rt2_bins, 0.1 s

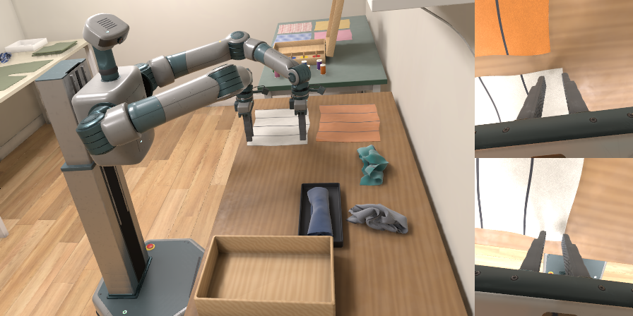R 485 225 35, 0 0 -100, -6 -100 0, 32. L 705 206 34, 0 -1 -100, -6 -100 1, 33. Base. Camera 711 -1421 895, -15 85 -50, 99 10 -13

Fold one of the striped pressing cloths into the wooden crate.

0 127 126 126 128 128 128 192 128 127 126 128 128 128 189 128 128 128
